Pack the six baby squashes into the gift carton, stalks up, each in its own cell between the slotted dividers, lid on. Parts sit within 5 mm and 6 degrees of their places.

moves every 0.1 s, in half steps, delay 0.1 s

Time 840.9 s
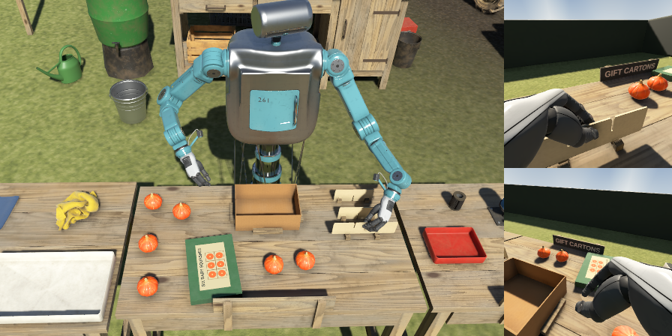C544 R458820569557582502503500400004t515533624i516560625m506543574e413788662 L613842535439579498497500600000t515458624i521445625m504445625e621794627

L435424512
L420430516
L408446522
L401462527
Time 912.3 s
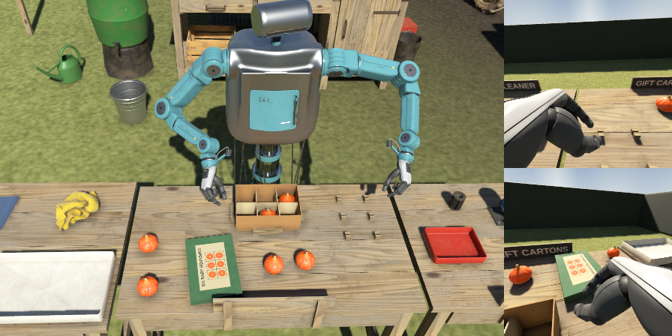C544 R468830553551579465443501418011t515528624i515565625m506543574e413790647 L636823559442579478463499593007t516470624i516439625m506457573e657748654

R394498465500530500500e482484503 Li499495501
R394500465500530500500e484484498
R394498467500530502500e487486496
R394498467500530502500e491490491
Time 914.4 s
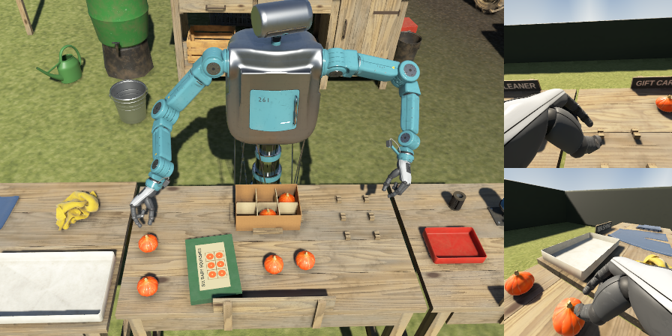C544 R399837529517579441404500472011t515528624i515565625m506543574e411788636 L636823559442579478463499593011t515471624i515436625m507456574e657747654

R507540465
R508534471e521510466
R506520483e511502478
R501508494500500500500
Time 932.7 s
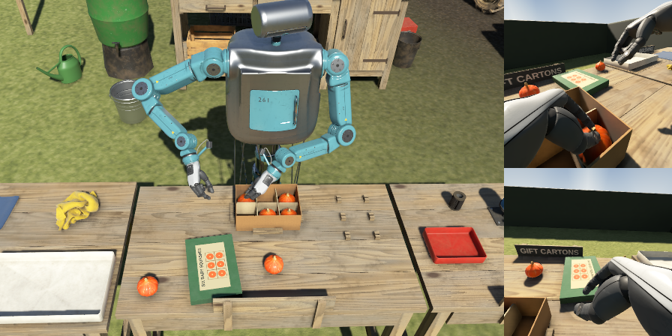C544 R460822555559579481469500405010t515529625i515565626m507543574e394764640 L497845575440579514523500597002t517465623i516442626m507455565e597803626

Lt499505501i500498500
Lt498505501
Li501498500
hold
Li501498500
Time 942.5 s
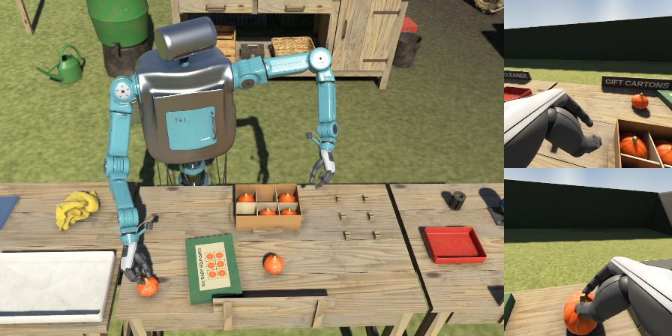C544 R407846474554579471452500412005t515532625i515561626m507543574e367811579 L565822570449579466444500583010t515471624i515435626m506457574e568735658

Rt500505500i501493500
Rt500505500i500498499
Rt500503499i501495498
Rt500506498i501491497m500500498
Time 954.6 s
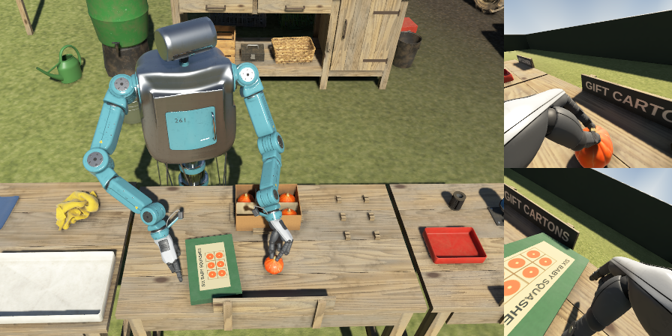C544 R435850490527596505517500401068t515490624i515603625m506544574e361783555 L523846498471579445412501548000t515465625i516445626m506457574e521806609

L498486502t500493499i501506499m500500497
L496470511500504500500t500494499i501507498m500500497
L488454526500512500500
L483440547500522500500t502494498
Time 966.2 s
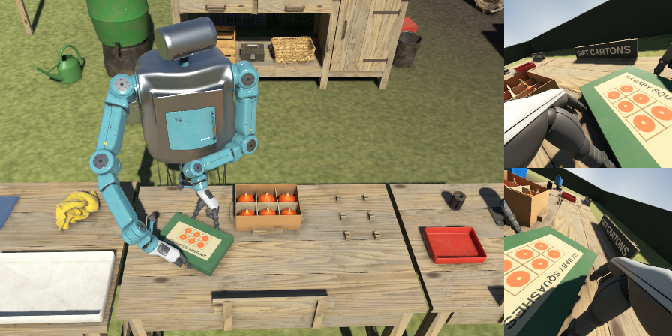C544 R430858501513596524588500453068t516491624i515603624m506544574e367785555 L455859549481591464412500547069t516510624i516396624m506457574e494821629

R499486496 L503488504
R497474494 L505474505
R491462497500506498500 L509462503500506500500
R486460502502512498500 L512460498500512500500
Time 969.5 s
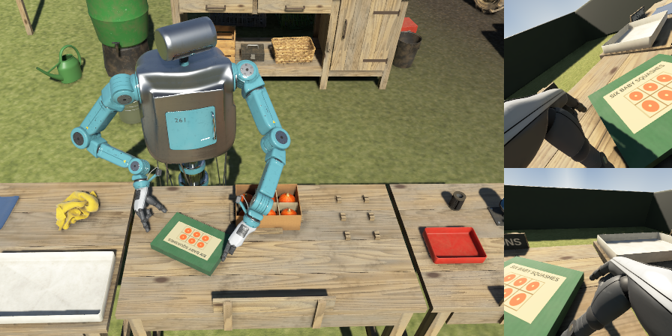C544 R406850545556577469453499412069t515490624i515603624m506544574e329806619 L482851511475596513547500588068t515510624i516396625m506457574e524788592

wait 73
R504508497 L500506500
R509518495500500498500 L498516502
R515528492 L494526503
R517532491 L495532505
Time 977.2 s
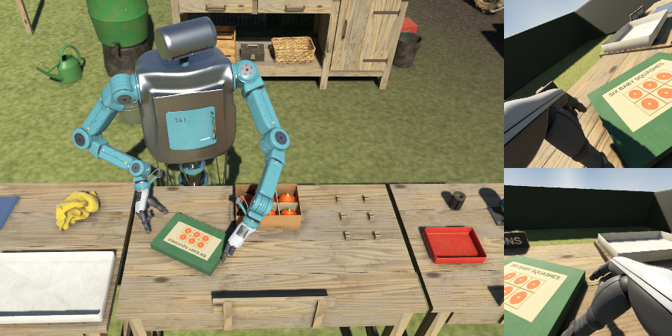C544 R407853544557576469453500412069t515490624i515603624m506544574e330807619 L482853511475596513547500588068t515510624i516396625m506457574e523788592

R515530492500498500500 L491530505
R515522492 L491524507
R513512492 L489512506
R513504492 L489504506
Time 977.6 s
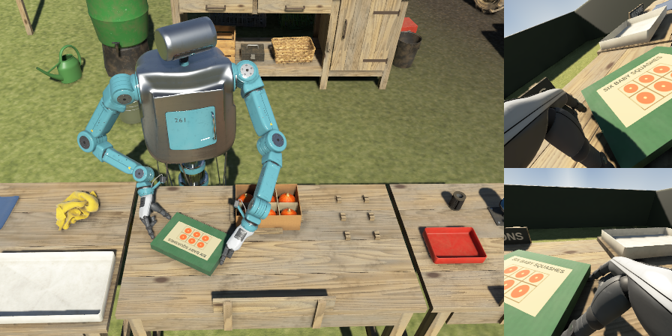C544 R410858542557576470454500411069t515490624i515603624m506544574e334810619 L480858512475596513547500588068t515510624i516396625m506457574e520791593

R511502494 L487500506
R511500494 L489500508
L493498505
R504496497
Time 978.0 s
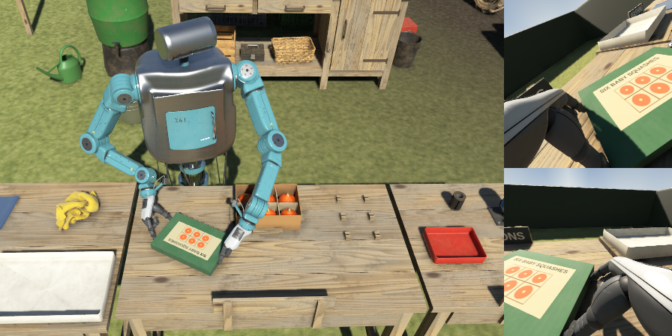C544 R412859541557577470454500411069t514490624i514604624m506544574e337811618 L478858513476596513546500589068t513510624i514396624m506457574e521791593

R502492500 L496494501t502500500
R502486500t502500500 L496486501t503500500
R504472499i502499500 L496472501
R504460497t503500500e490494485 L496460501t504500500i502500500e524482498
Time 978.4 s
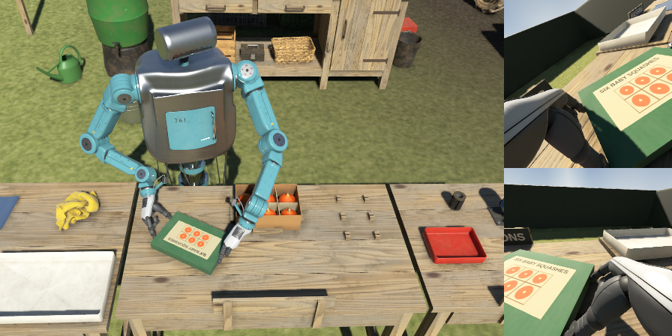C544 R412857541557577470454500411069t514490624i514604624m506544574e336811618 L478856513476596513546500589069t513510623i514397624m506457574e522791594

R502450498e487492482 L496450501
R504444499e487492484 L498444502
R506438499500498498500t503500500i502497501 L501438508t504499500i502500500
R512434500500496498500t504500500i503495502 L510434513500496500500
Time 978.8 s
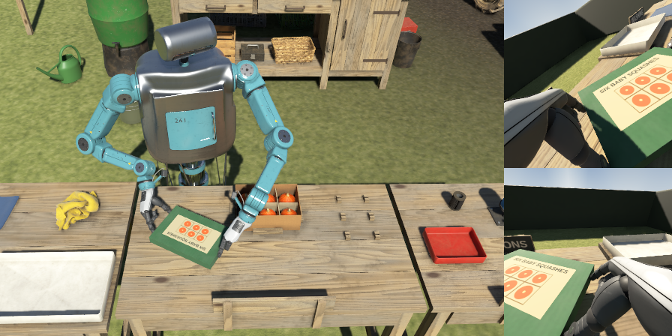C544 R413847541557577470454500411069t514490623i515604623m506544574e334810615 L478846513476596512546500589069t514510623i515397624m506457574e527787594

R522430501500492500500i503493502 L522432523502492500500t504499501
R533430503502488500500i502491503 L535432533502490500500i502500501
R548438507502484498500t504502501i502490503e518506461 L551440545502488502500t505498500
R558454511502482498500i502490503e529512463 L562452551502484502500i503499500
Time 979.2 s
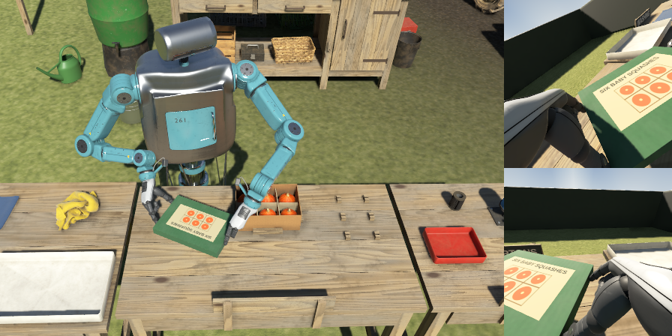C544 R417833542559577474459501409069t515489623i515600625m506544574e334809610 L484833519476596511541499591069t514511623i515397624m506457574e537783598

R571472518500482498500t503503500i502489502e544522471 L571472558502484502500
R578488521500482498500t503503500i502491502e553526478 L578488563502484502500t506498500
R584496522502482498500e558526481 L583496566502484500500t506496501
R586500523502482498500t504503500e562524483 L583498566502484500500t506495502
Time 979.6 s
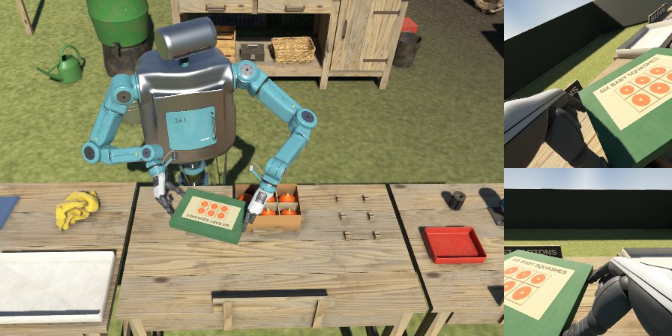C544 R431828546562577481469501405063t515490623i515594627m506544574e342813605 L500828530475596509530499596068t515510623i515396624m506457574e552779611

R586502523502482498500t504504501i503496501e562522485 L582502564502486500500i502502500
R586502523502482498500e562520485 L582502564502486502500i502503501
R588500523502482498500t504503501i503498500e564516484 L581500565502484502500t505497500i502505501
R591500525502482498500i502499500e564512484 L581502567502484502500t505497500i502506502
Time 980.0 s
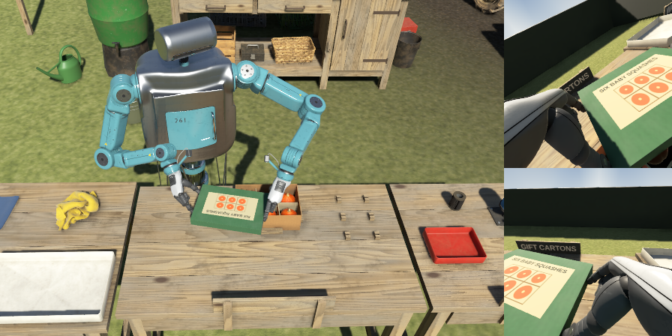C544 R449829551564576491482503402060t515493623i516592627m506544574e358818601 L521828545475596507517497599067t515509623i515396624m506457574e564772633

R591502525502482498500t504502500i502500500e564510484 L581502567502484500500i503508502
R590502523502482498500e565508486 L579502565502484500500i503509503
R590504521501482496500i502500500e565506486 L576504563502486500500t505497501i503510503
R586506521499484496500t506501501e561502489 L574506562502486502500i503511503
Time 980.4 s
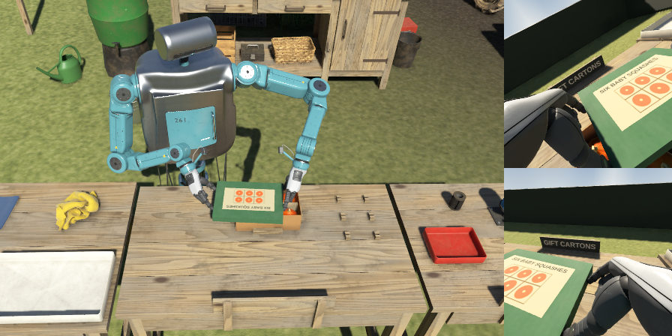C544 R465830556565576499493504400060t514494623i516594627m506544574e367819599 L536828557475597505506497600065t516508623i515400625m506457574e567765645

R576508519500486498500 L561510554502488502500i503510502
R561506515500490498500 L547508542502490502500i503509502
R542506510500494498500t507501500i501501500 L526506526t503498500
R525502504t508501500 L510504515500498500500i504506501
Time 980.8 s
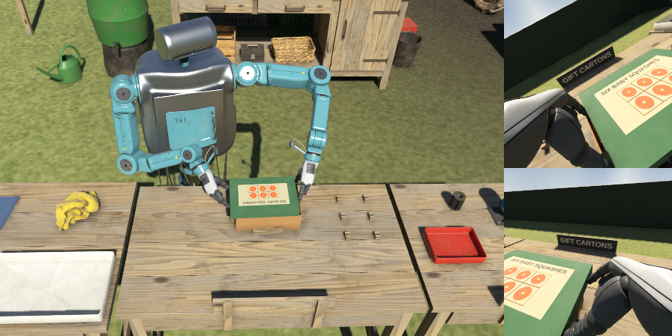C544 R478831560565576505502504400060t514493623i516592627m506544574e377820597 L549830567474597503497496600062t517508623i515406626m506457574e569756655

R512500502500498498500 L499504506t502498500i504506501
Rt509502501
Lt501498500
hold
Rt509502500
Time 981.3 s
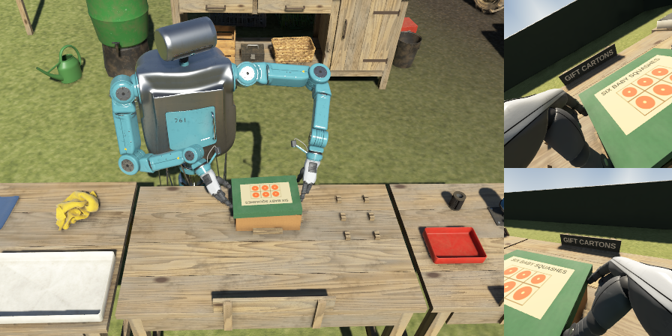C544 R479832560565576506504504400061t515492623i516593627m506544574e379820597 L550830568475597503496496600060t517506623i515407626m506457574e568755657

Ri500501500 Lt501499500i504505501
hold
Rt509502501
Rt509502501 Lt500499500
hold
Li504505501
Rt508503500 Li505505501
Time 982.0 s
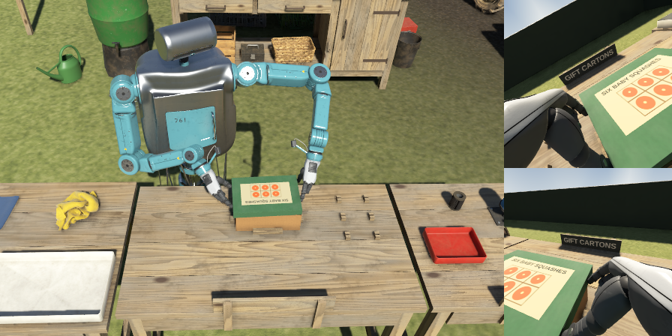C544 R479832560565576506504504400063t515491623i516594627m506544574e379819597 L551830568475597503496496600058t516505623i515407626m506457574e568755657

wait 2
Rt508503501
Lt501500500
Lt502500500
Rt507503500
R506498499 Li504506501
Rt507503500 Lt503500500
Rt507503501
Rt506502501
hold
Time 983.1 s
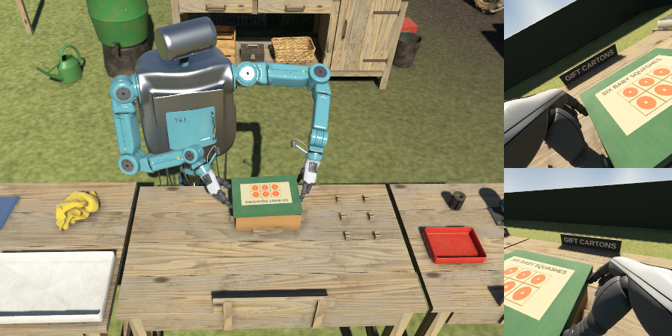C544 R479832560565576506504504400062t514492623i515594626m506544574e379819596 L551830568475597502496496600058t517505623i516408626m506457574e568755657

Rt506502500i501501500
Li503505501
Rt506502500
Rt506503501i501501500
hold
Rt506503501
Ri502501500 Li503504501
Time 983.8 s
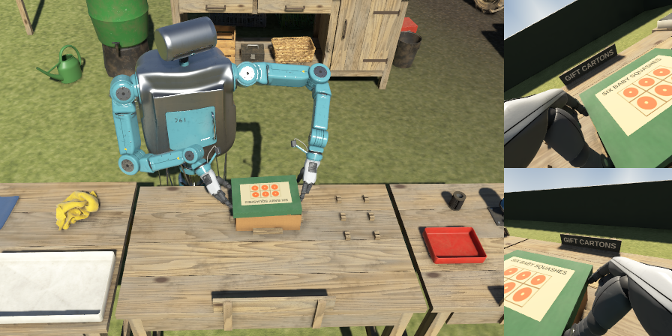C544 R479832560565576506504504400061t513493623i515594626m506544574e379819597 L550830568475597502496497600058t518505623i516408627m506457574e568755657

Rt507501500
hold
hold
Rt506502501 Li503503501
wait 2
Rt506502500 Li503502500
R506498501500502498500t506501500 Li503501500
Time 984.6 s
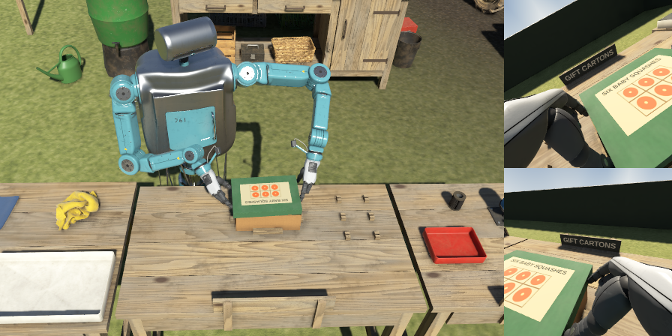C544 R479832560565576506504504400061t513493623i516595626m506544574e379819597 L550830568475597502496497600058t518505623i516408627m506457574e568755657

hold
Li503501500
hold
hold
hold
hold
Li503503501
hold
hold
Li503504501
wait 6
Ri501500500 Li502503501
hold
hold
hold
Li503502500
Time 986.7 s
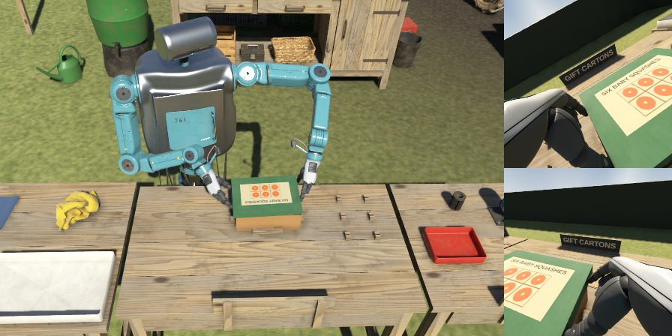C544 R479832560565576506504504400061t513493623i516595626m506544574e379820597 L550830568475597502496497600058t517504623i515408627m506457574e568755657

hold
Li503501500
Ri501499500
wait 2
Li504502501
Ri501498501
Li504503501
Ri501497501
hold
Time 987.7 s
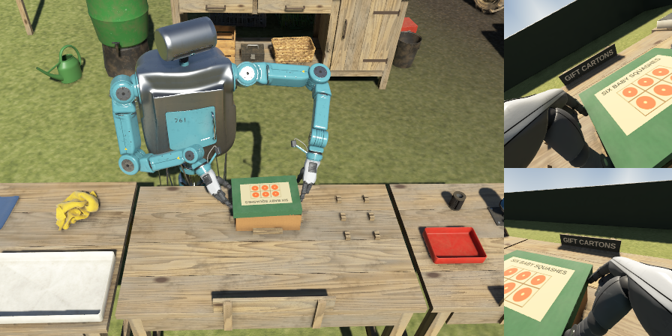C544 R479832560565576506504504400061t513493623i515595626m506544574e379820597 L550830568475597502496496600058t517504623i515407627m506457574e568755657

hold
Ri501498500
hold
Ri501499500
Ri502500500 Li503502501
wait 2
Ri502499501
Li503501500
R507500503502502498500i502498501 L494502499502504502500
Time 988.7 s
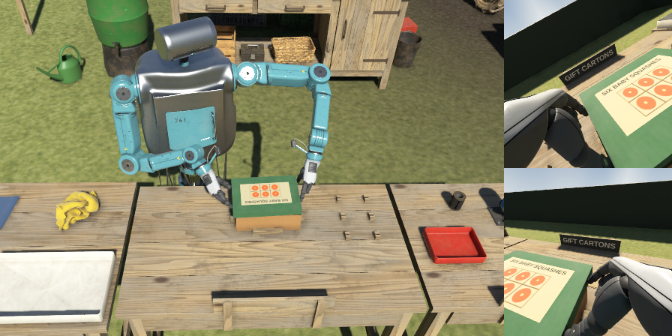C544 R479832560565576505503504400060t513493623i515594627m506544574e379820597 L550830568475597502496496600058t517505623i516407627m506457574e568755657

R511508508506506497500 L499508492506508501500i503500500
R514512512506508499500i502499500 L502512490506510501500i503500500
R516512510504506499500i501500500 L503512493504508501500
R513508506 L500510500
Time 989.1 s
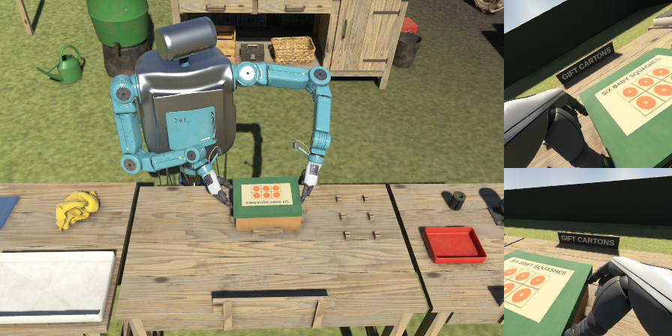C544 R480834561565576505500507400060t513493623i516593627m506544574e381820599 L552832567475597506500493600058t517504623i516406626m506457574e568757655

R512504502 L498506500
R510504502i502501500 L498506500
R509504505 L497506505i503501501
R507506509 L493508509i503502501
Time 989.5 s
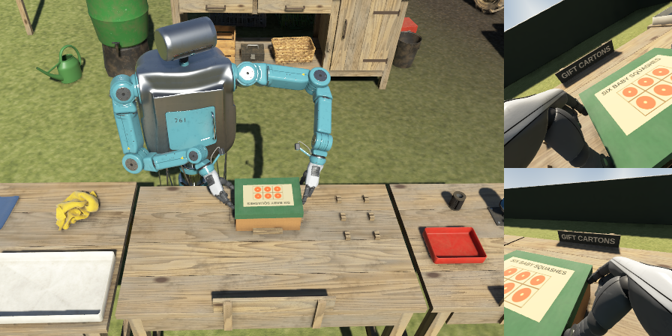C544 R482835562565576505500507400060t513494623i516594627m506544574e382820600 L553833567475597507500493600058t517504623i516406626m506457574e568758654

R506504515 L494506513
R506502515i501501500 L494504515
R508502511 L494504511
R507504505 L493508505500502502500
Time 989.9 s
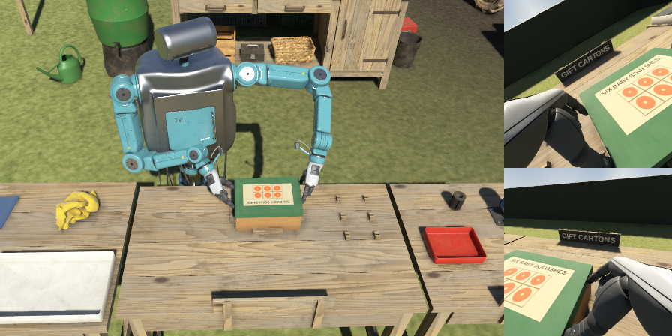C544 R482836564565576505500507400060t513495623i516595626m506544574e382821601 L553834569475597507500493600058t518504623i516406626m506457574e568757656

R507510505498500498500 L494516503498502502500
R507518503494500501500 L494526501495502505500
R504524501492502503500e498500502 L492534501493502505500
R504524501492502501500 L492536499492502503500
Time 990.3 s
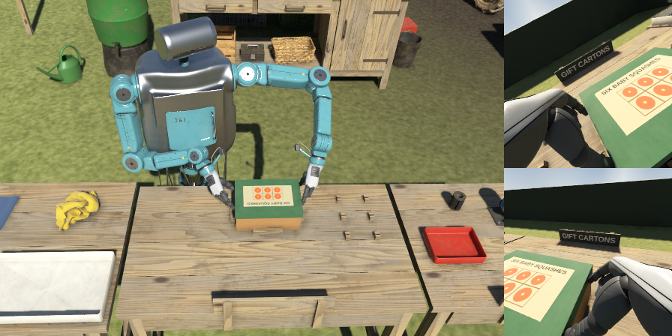C544 R482839564565576503500504400060t513495623i516595626m506544574e381821602 L553837570474596504500496600058t517504623i516406627m506457574e568758656

R504518499494500501500i501500500 L492528499494502503500i503502500
R500512500496500501500 L496518499496502503500
R490504500 L508506499i503501500
R482500499 L516502500
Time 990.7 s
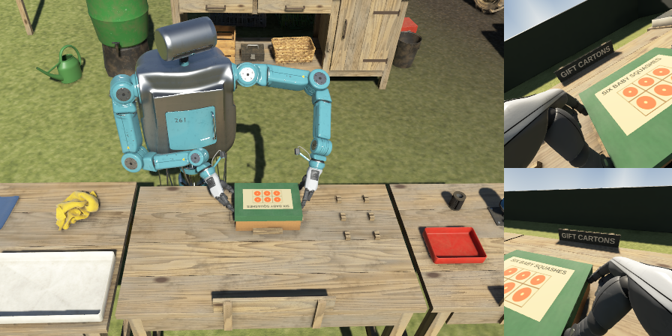C544 R481842564564577500500501400060t514494623i516595626m506544574e380821602 L553842569472596500500500600058t518505623i516407626m506457574e568760655

R486500498i500504499 Lt499501501i501501501
Rt498497501i499507499 Lt497503501i498494499
Ri499507498 L502500500t497504501i497491498
Rt497497500i499505499 Lt497504500i497491498
